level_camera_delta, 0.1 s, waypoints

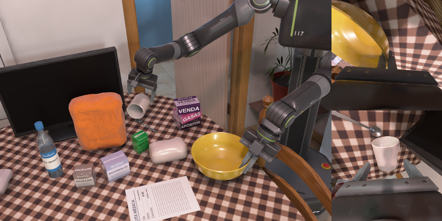R -150 662 1144, -20 94 29, -93 -28 24, 92. L 205 709 723, -47 87 -14, 73 30 -62, 4. Camera 761, -4 55 84, 100 6 0

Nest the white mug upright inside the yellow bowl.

R500504502500500500500 L500500500500500499496
